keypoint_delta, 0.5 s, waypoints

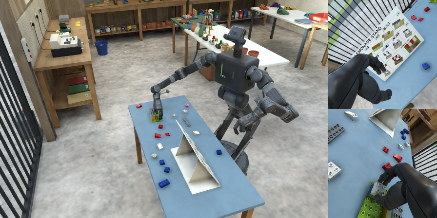R -62 1211 1712, 1 100 -1, 17 -1 -99, 25, tips 15 25 124, 24 65 126, 6 66 125, -10 43 56, -22 42 51. L 451 948 1145, 0 100 0, 100 0 5, 47, tips 15 -15 124, 24 -78 125, 7 -77 125, -10 -40 66, -21 -39 59. Base. Camera 1260, -1 56 83, 100 3 0

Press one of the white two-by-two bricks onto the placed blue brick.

R502514502502500485498500514t504533487i497480493m499485494r500500500l501499501 L501500500505500500496500500t500500500i500500500m500500500l500500500 B500500500
